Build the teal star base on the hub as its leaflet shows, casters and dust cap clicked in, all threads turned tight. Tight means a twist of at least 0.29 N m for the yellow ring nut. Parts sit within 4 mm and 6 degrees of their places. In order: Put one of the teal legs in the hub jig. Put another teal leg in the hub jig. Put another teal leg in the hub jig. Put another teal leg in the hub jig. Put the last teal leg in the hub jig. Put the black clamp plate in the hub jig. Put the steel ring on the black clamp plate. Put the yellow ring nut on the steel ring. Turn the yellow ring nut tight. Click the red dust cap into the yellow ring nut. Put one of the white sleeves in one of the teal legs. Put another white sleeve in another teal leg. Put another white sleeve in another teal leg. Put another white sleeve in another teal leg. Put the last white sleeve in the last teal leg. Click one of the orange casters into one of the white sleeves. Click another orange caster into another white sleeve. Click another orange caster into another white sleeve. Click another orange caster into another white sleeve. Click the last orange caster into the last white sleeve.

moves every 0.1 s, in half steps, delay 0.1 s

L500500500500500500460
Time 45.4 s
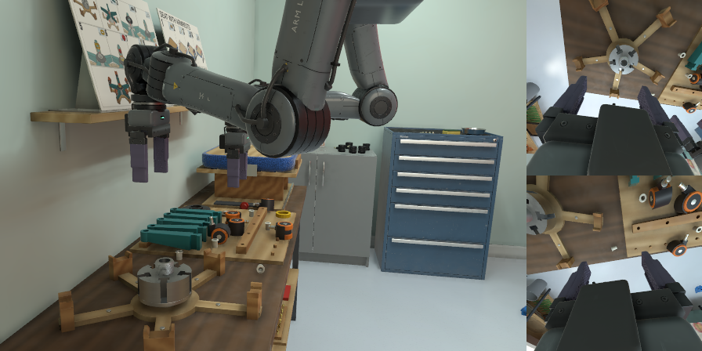C511 R485558528500600500515500599094e569505525 L445543464500600500514500599094e510509404

R503498500 L502506493499500498460
R507496502 L507516484499500496460
R515492505 L514536464499500490460
R522486507 L522554442498500486473
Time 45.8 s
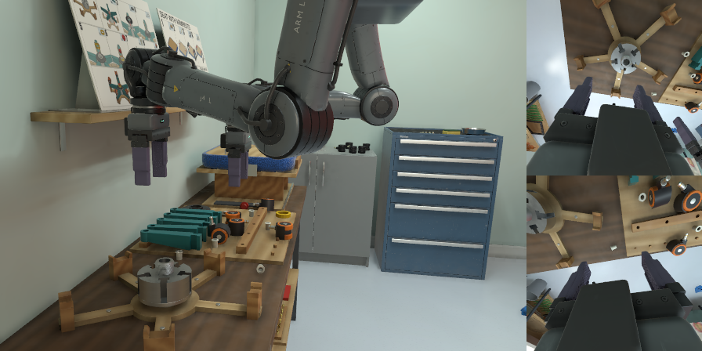C511 R486558528500600500515500599094e570505525 L446545462503600500515500599068e511509403

R529482507 L528566426498500486500
R536480508 L532568415497500487500
R540476510 L534566408497500490500
R542474512 L532564405499500493500
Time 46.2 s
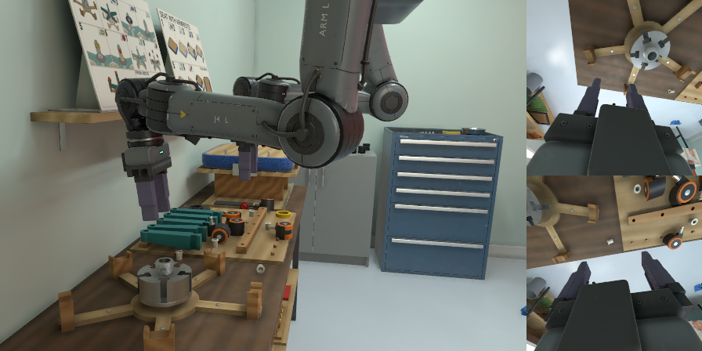C511 R493553530500600500515500599094e576502526 L453560445513599498514500599048e520511398

R544474512 L533560403
R544474512 L533556400
R543476510 L532550399498500504500
R539476512 L531544397499500508500
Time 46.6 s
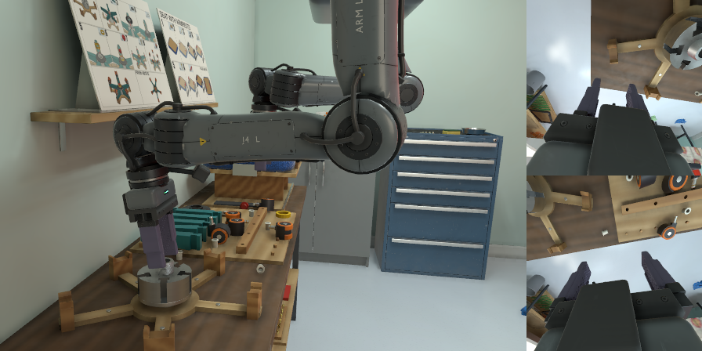C511 R503548533500600500514500599094e585497527 L461573423515599498514499599048e534511390

R535478510e531478502 L529536399502500514500
R532482510e525480502 L526528404502500517500
R524486506 L520518425503500516500
R514492504 L512508450503500513500
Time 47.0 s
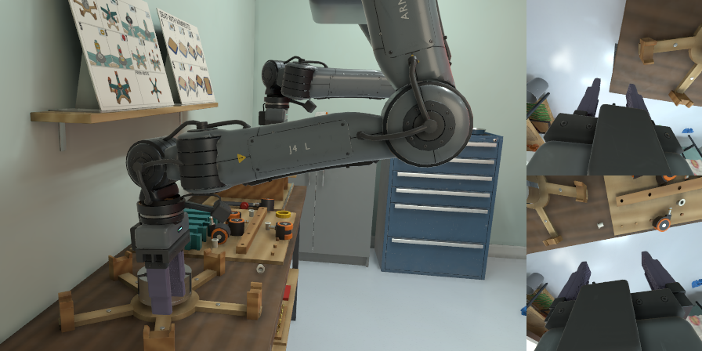C511 R510543535500600500515500599094e592492526 L468580401505600499515500599048e549507382

R507496505 L505502475501500507500
hold
L499500498498500501500
R500500500
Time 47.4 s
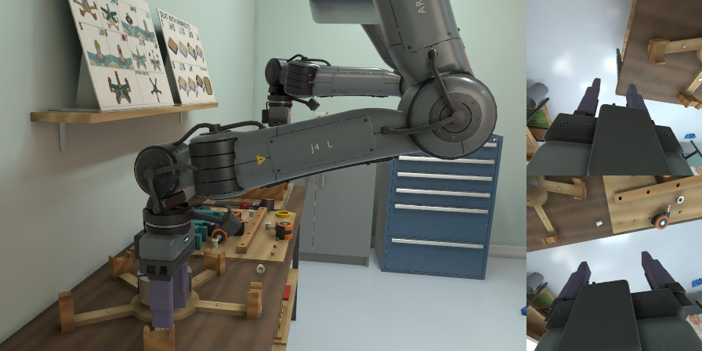C511 R512542536500600500515500599094e594491526 L469581397500600500514500599048e555505383

hold
B500498500
B502494500
B504488500
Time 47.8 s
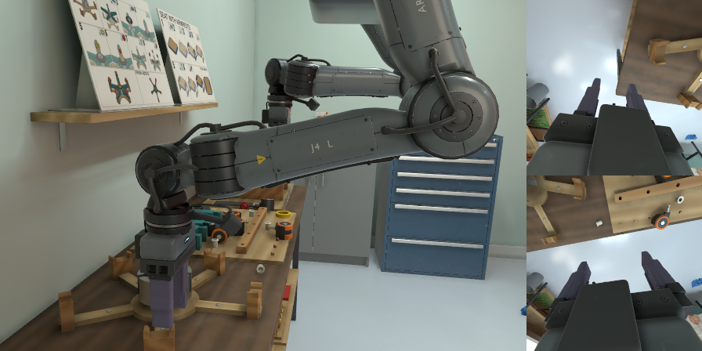C511 R512542536500600500515500599094e594491526 L469581397500600500514500599048e555505382

B505481500
B507475500
B509469500
B511463500
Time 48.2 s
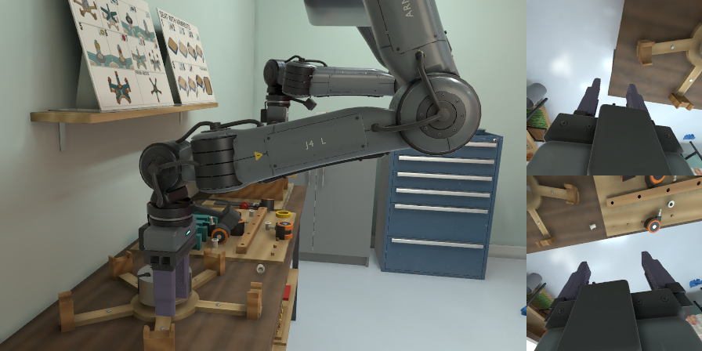C511 R511542546500600500515500599094e593491534 L468581406500600500514500599048e554505390

B512459500
B513454500
B514450500
B515446500
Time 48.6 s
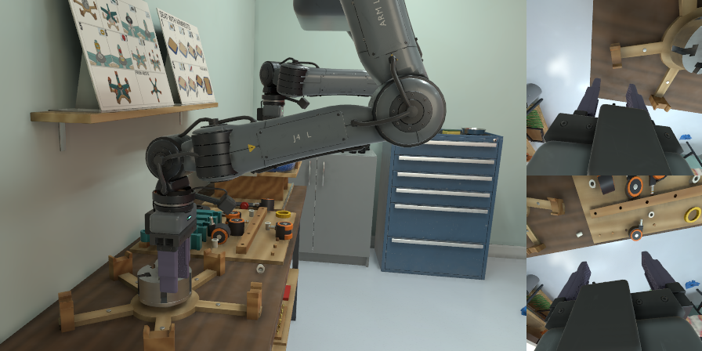C511 R508542565500600500515500599094e591491553 L465581426500600500514500599048e552505409

B517442499
B518438499
B518436500
B518434500
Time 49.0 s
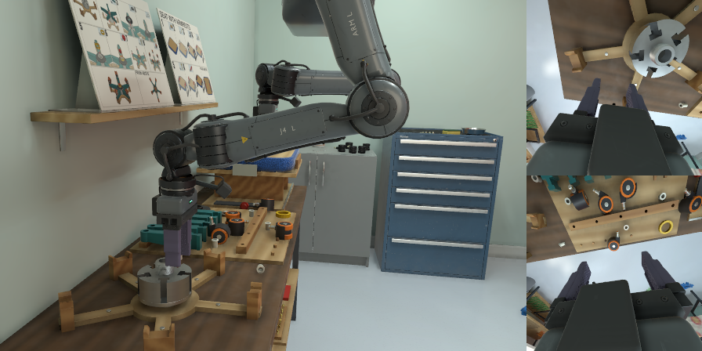C511 R504542593500600500515500599094e587491579 L461581454500600500515500599048e548505435

B519433500
B520432500
B520431500
B519432500
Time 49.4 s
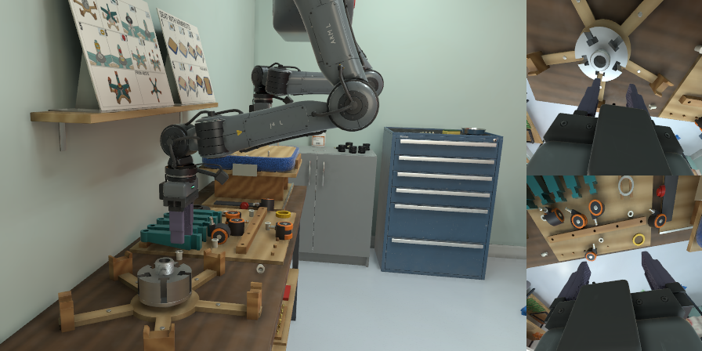C511 R500542624500600500515500599094e583491610 L457581485500600500515500599048e544505466

B519433500
B519434500
B518436500
B518438499
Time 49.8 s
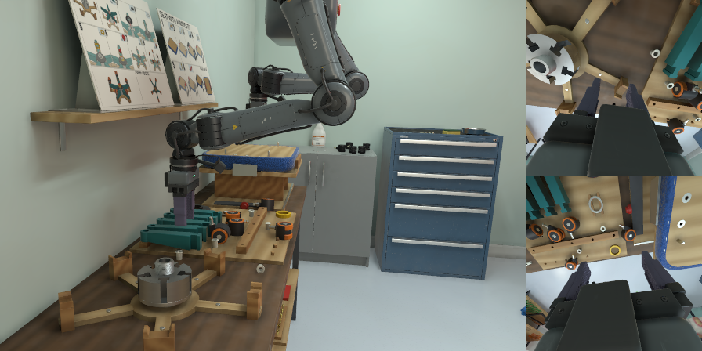C511 R496542655500600500515500599094e579491641 L453581516500600500515500599048e540505497

B517441499
B516445500
B515449500
B513453500
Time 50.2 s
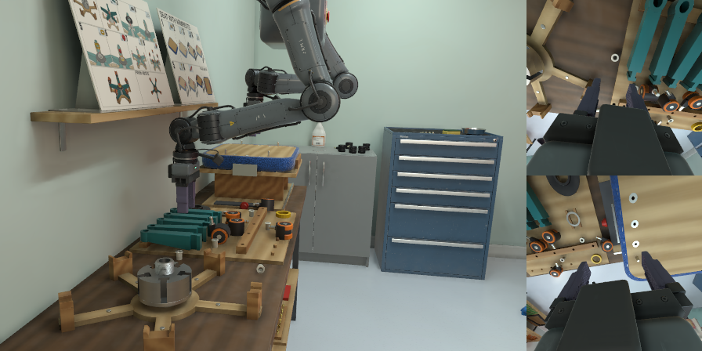C511 R493542681500600500515500599094e575491668 L449581542500600500515500599048e536505524

B512458500
B511463500
B509468500
B507473500
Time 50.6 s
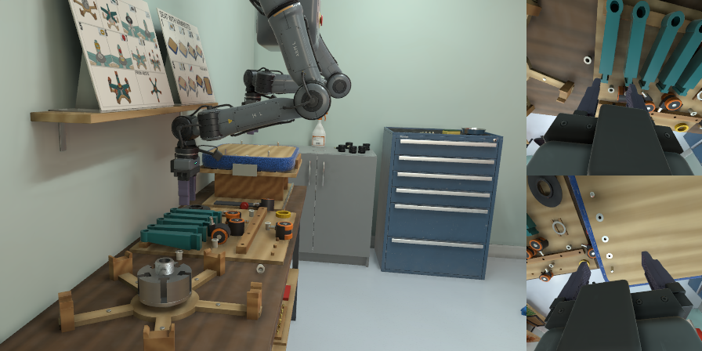C511 R490542700500600500515500599094e573491688 L447581561500600500515500599048e534505544

B506480500
B504486500
B502492500
hold
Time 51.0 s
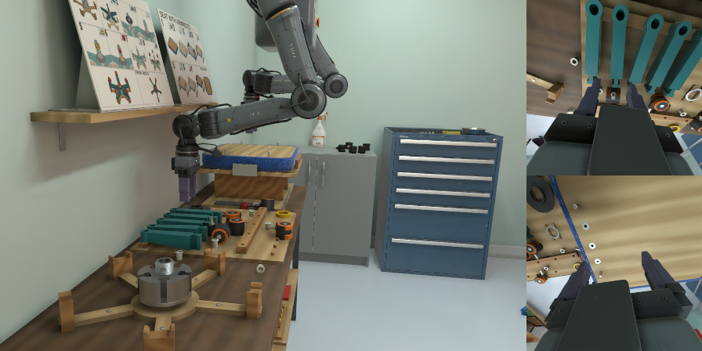C511 R489542709500600500515500599094e572491698 L446581569500600500515500599048e532505554

hold
hold
hold
hold
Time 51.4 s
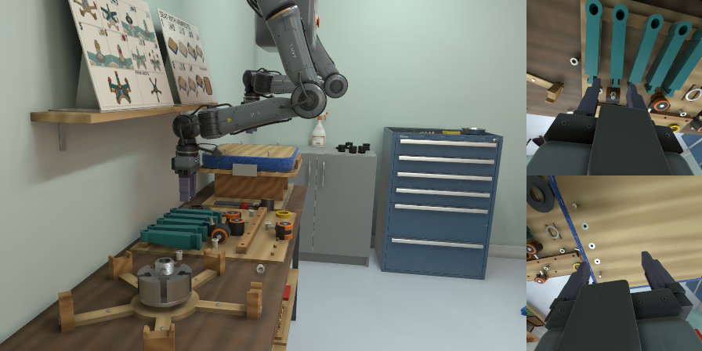C511 R489542708500600500515500599094e572491698 L446581569500600500515500599048e532505554

hold
L501502492500500503500
L500506482501500507500
L501524465503500513500
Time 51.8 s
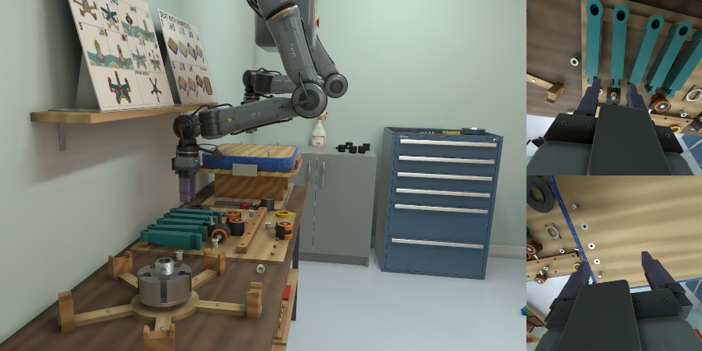C511 R489542709500600500515500599094e572491698 L446581568498600500515501599048e533505554

L501544452504500517500
L501558446504500520500
L500560448503500521500
L499546462502500514500
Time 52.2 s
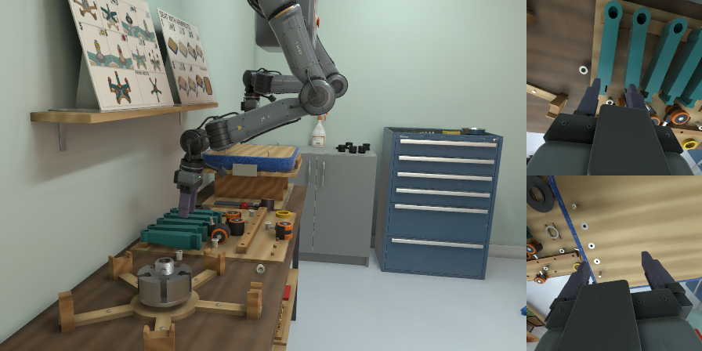C511 R489542709500600500515500599094e572491698 L446592558485599502515500599048e537503554

L499528480501500507500
L496512493
L500504497
hold
